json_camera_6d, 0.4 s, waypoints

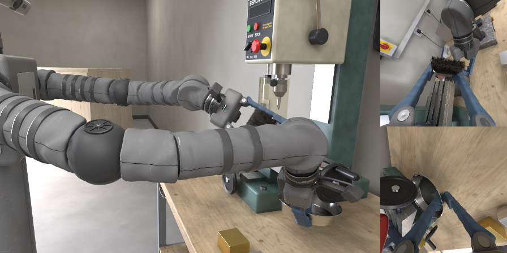R 265 211 644, 29 73 62, -47 67 -57, 3. L 204 20 657, 78 45 -44, -52 86 -3, 49. Camera 418, 1 -98 -21
{"right": {"position": [0.265, 0.211, 0.644], "rotation": [0.833, 0.123, -0.539, -0.469, 0.673, -0.572], "gripper": 0.003}, "left": {"position": [0.204, 0.020, 0.657], "rotation": [-0.364, -0.245, -0.899, -0.515, 0.857, -0.025], "gripper": 0.049}}

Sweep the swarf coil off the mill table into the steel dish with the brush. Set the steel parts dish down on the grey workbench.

{"right": {"position": [0.265, 0.210, 0.644], "rotation": [0.833, 0.123, -0.539, -0.467, 0.677, -0.568], "gripper": 0.000}, "left": {"position": [0.208, 0.030, 0.659], "rotation": [-0.365, -0.245, -0.898, -0.514, 0.857, -0.025], "gripper": 0.025}}
